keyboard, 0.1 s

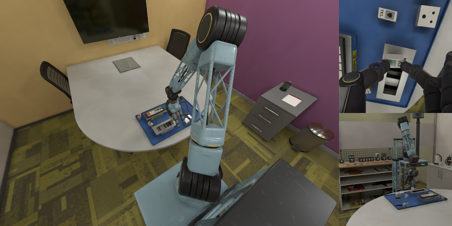R 24 793 678, 0 100 5, 66 4 -75, 20, tips 0 -23 176, 30 106 172, 0 20 179, -30 106 172. Camera 1656, 0 75 67, 100 0 0

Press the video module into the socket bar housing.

> f1 s5 e2 x15
